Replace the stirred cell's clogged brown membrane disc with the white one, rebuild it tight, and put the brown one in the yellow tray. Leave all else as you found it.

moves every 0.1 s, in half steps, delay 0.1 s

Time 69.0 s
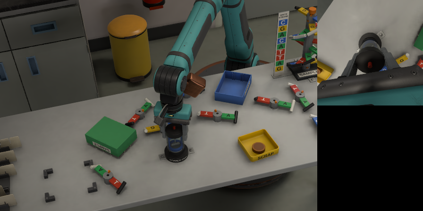C541 R487790546500600500403500525057

R503498503500496500510
R503498503500490500500
R503496501500470500500
R503494501500446500500
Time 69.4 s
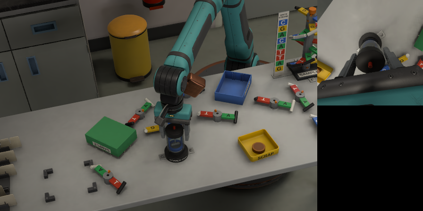C541 R487790546500600500403500522067

R503496501500412500500
R503496501500386500500
R501498502500370500500
R501498502500362500500
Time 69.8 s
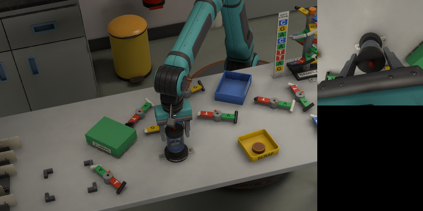C541 R487790546500600500403500475067

R501498502500360500500
R503496501498360501500
R503496501498360501500
R503496501498360501500
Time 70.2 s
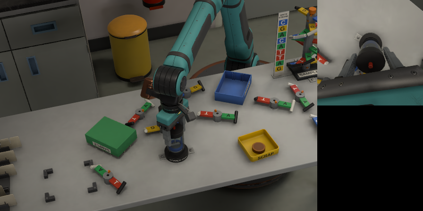C541 R487790546501600500449500414067

R501498502499360503500
R501498502498360501500
R501498502498360501500
R501496502500360500500
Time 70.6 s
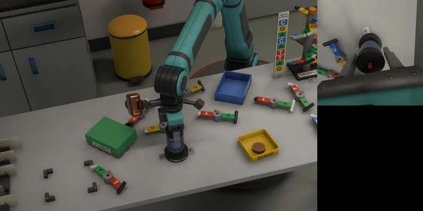C541 R487790546500600500524500403067

R501496502500360500500
R503496501500360500500
R503498501498360501500
R503498501498360501500
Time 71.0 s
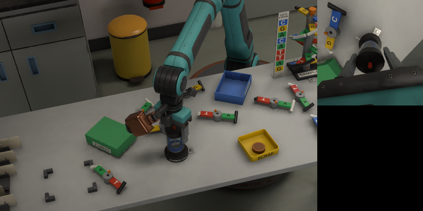C541 R487790546500600501586500448067

R501498502498360501500
R502496504500360500500
R501496502499360498500
R501496502499360498500
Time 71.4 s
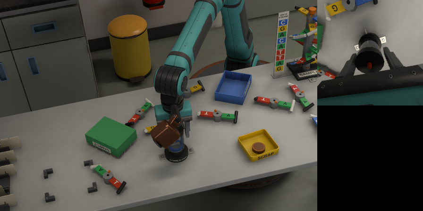C541 R487790546499600500597501524067

R501498502499360498500
R501498502500360500500
R503498501500360500500
R503496501500360500500
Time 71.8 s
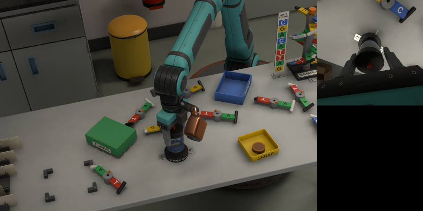C541 R487790546500600500552500585067

R503496501500360500500
R501496502500360500500
R501498502500360500500
R501498502500362500500
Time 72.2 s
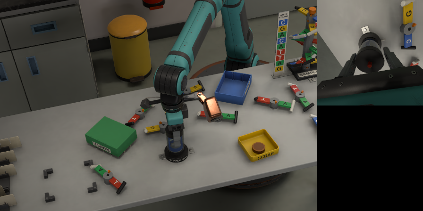C541 R487790546500600499477501597067

R503498501500380500500
R503498501501402502460
R503496501501434502460
R501496502503464501460
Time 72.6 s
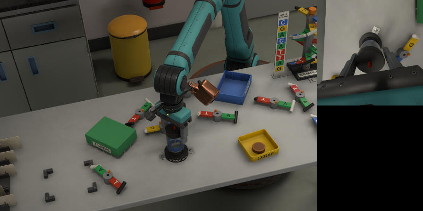C541 R487790546500600499422500563058

R503498501502506499490
R503498501502544499490
R503498501502586499490
R503498501502616499500
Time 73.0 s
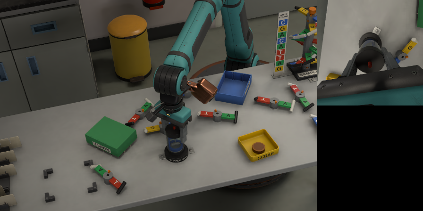C541 R487790546500600499424501565057

R503498501502632499500
R501498502502640499500
R502498504502640499500
R502498504502642499500
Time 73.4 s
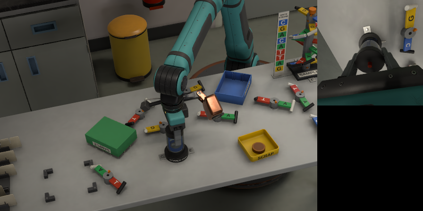C541 R487790546500600499486501599057

R502498504502642499500
R502498504502642499500
R502498504501642497500
R502498504499642498500
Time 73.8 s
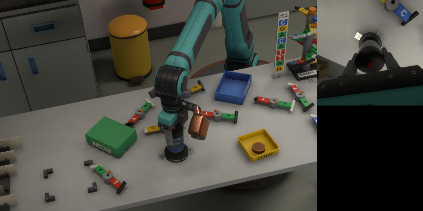C541 R487790546499600500561501579057

R502498505499642498500
R502498505499642498500
R504498505499642498500
R504498505499642498500
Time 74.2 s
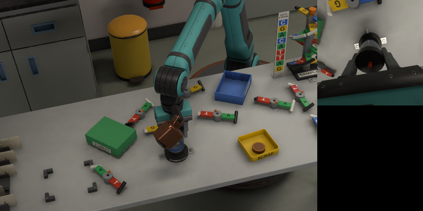C541 R487790546499600500599501512057

R504498505499642498500
R504498505499642498500
R504498505499642498500
R504498505497642499500
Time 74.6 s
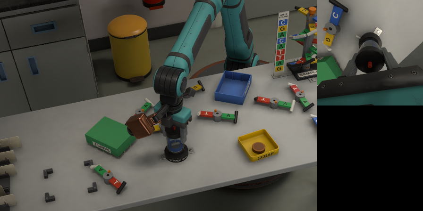C541 R486790546500600500578501438057

R504498505498642501500
R506498504498642501500
R506498504498642501500
R506498504498640501500
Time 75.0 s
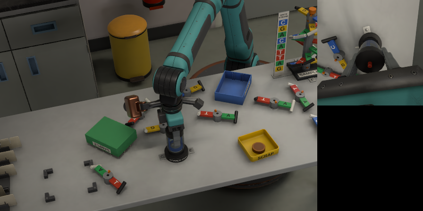C541 R486790546500600501511501401057

R506498504498640501500
R505498502498642501500
R505498502498642501500
R505498502500642500500
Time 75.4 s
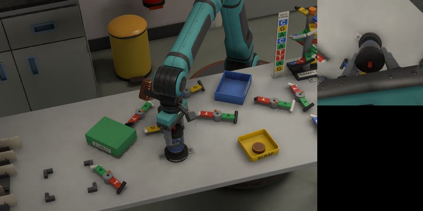C541 R486790546500600500437500422057

R505498502501642502500
R505498502501638502500
R504498500501622502500
R504498500501598502500
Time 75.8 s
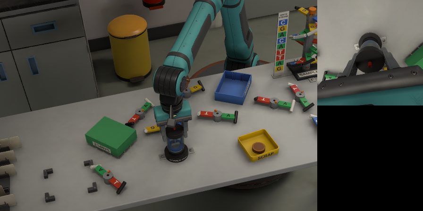C541 R487790546500600500401500490057

R504498500501562502500
R503498501501532502500
hold
hold
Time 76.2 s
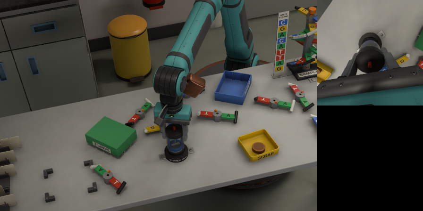C541 R487790546500600500403500525057

hold
hold
R503496501501496502510
R503496501501488502500
R503496501501468502500
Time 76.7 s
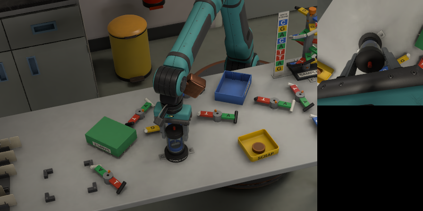C541 R487790546500600500403500525067

R503498501500444500500
R503498501500414500500
R501498502500388500500
R501498502500370500500
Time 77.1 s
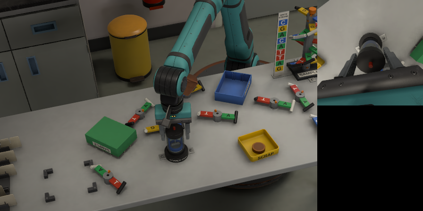C541 R487790546500600500400500493067

R501496502500364500500
R503496501500362500500
R503496501498362501500
R503498501498362501500
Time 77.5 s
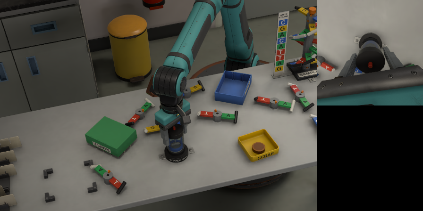C541 R487790546501600500432501427067

R502498504498362501500
R502498504499360503500
R501498502499360503500
R503496501498360501500
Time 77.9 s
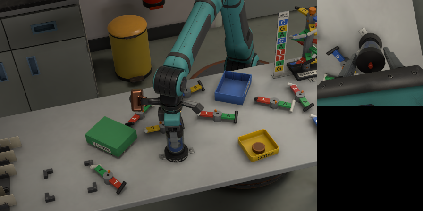C541 R487790546500600500503500400067

R503496501500362500500
R501496502500362500500
R501498502500366500500
R501498502498380501500
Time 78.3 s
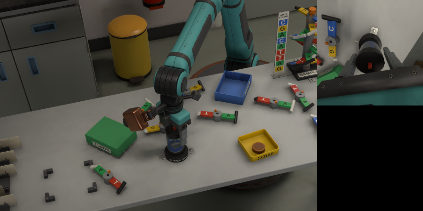C541 R487790546500600501572500431067

R501498502498402501460
R503496501498434501460
R503496501500466500460
R503496501499502498490
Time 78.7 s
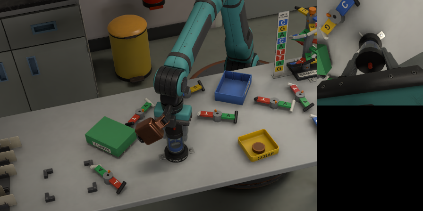C541 R487790546500600500597500476057

R503496501499536498490
R503496501500570500490
R503496501500594500500
R503496501500608500500
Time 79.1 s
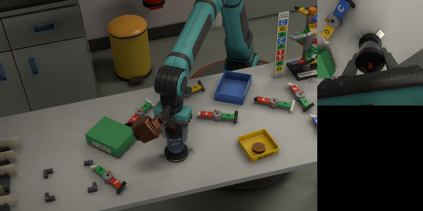C541 R487790546500600500591500458057

R503498501500614500500
R503496501500616500500
R503496501500614500500
R503496501500604500500
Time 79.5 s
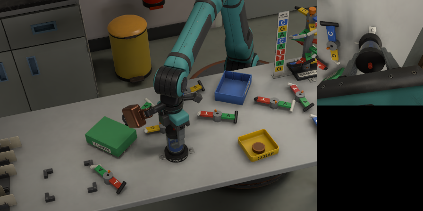C541 R487791546500600500548500412057

R503496501500592500500
R503496503500584500500
R503496503500580500500
R502496504500580500500
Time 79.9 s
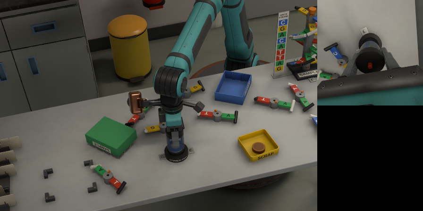C541 R487791546500600500498500400057

R502496504500580500500
R499496503501592502500
R499496503501600502500
R500496504501602502500
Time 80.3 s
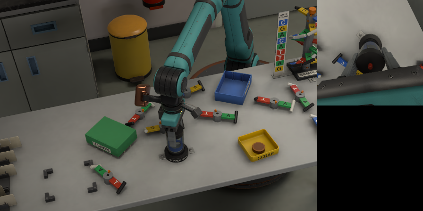C541 R487791546501600500464500407058

R500496504501596502500
R501496506500572500500
R499496507
hold
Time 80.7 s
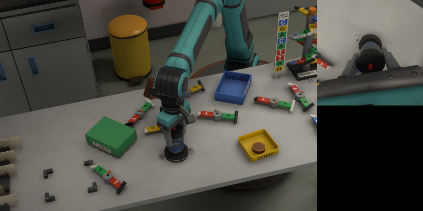C541 R487791545500600500432500426058

hold
hold
R499496507500522500514
hold
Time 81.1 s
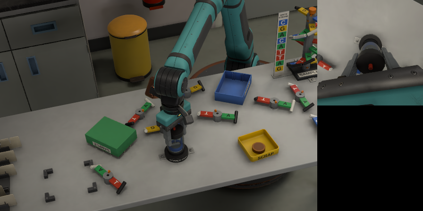C541 R487791545500600500430500429057

hold
R501500502
R502498499500504500538
R501486502500498500500
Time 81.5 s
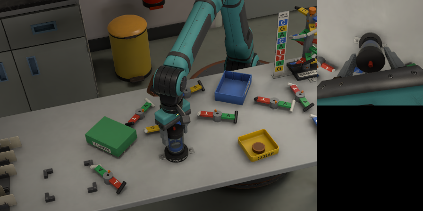C541 R487790546500600500424500435082

R503468501500492500500
R501438502500482500500
R503410503500474500500
R505394511500466500500
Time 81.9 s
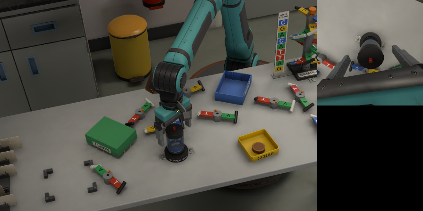C541 R487785546500600500428500431109

R510390522500462500500
R518400540501460502500
R524416553500460500500
R527438554500466500500
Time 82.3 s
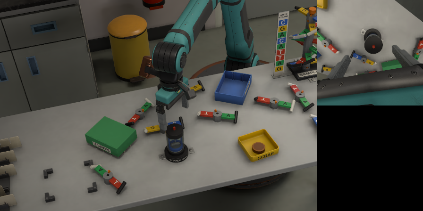C541 R488769550500600500443500418109

R522458543500474500500
R514476527500484500500
hold
hold
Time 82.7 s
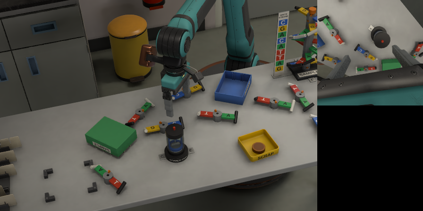C541 R491762556500600500456500410109

R502496504
hold
hold
hold
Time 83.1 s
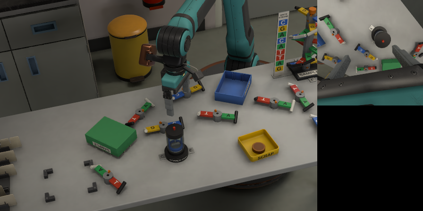C541 R491762556500600500456500410109

hold
hold
hold
hold
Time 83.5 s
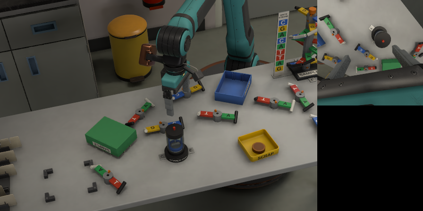C541 R491762557500600500456500410109

done
